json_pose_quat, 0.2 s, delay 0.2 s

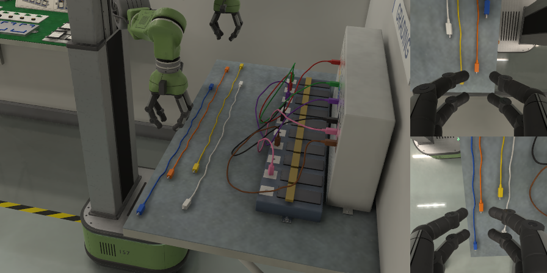R 281 -475 157, 1 -2 -100, 100 -3 1, 29, tips 18 -22 147, 18 22 147, -18 22 147, -18 -22 147. L 303 169 152, 1 1 -100, -100 3 -1, 28, tips 18 23 147, 18 -22 146, -18 -22 147, -18 22 146. Base. Camera 604 -1494 816, -18 81 -55, 97 23 2
{"right": {"position": [0.281, -0.475, 0.157], "rotation": [0.008, 0.719, 0.695, -0.003], "gripper": 0.029, "thumb": [0.018, -0.022, 0.147], "index": [0.018, 0.022, 0.147], "middle": [-0.018, 0.022, 0.147], "ring": [-0.018, -0.022, 0.147]}, "left": {"position": [0.303, 0.169, 0.152], "rotation": [0.006, -0.696, 0.718, -0.002], "gripper": 0.028, "thumb": [0.018, 0.023, 0.147], "index": [0.018, -0.022, 0.146], "middle": [-0.018, -0.022, 0.147], "ring": [-0.018, 0.022, 0.146]}, "base": [0.000, 0.000, 0.000]}

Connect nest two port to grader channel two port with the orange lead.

{"right": {"position": [0.292, -0.480, 0.151], "rotation": [0.002, 0.719, 0.695, -0.005], "ring": [-0.018, -0.021, 0.147]}, "left": {"position": [0.315, 0.163, 0.150], "rotation": [0.002, -0.696, 0.718, 0.005], "middle": [-0.018, -0.021, 0.146], "ring": [-0.018, 0.021, 0.147]}, "base": [-0.003, 0.002, 0.000]}
